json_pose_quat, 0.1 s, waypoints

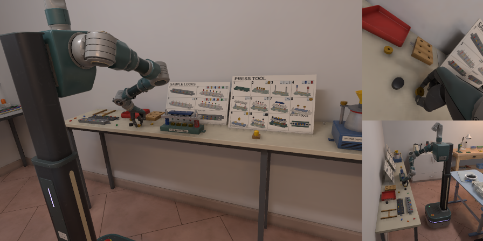R 527 79 17, 0 0 -100, 96 -28 0, 11, tips 15 28 124, 15 63 125, 6 44 73, -10 40 65, -21 39 59. Base. Camera -548 -750 457, 85 42 -31, 42 -91 -8
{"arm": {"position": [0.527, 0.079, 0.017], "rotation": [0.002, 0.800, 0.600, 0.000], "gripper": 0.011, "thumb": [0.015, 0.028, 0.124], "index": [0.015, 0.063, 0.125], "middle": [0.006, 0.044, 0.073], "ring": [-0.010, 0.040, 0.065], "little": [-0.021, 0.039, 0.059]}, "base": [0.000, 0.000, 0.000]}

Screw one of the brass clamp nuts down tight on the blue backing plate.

{"arm": {"position": [0.527, 0.078, 0.018], "gripper": 0.000, "thumb": [0.016, 0.040, 0.120], "index": [0.018, 0.049, 0.121], "middle": [0.006, 0.043, 0.071], "ring": [-0.010, 0.040, 0.063], "little": [-0.021, 0.039, 0.058]}}
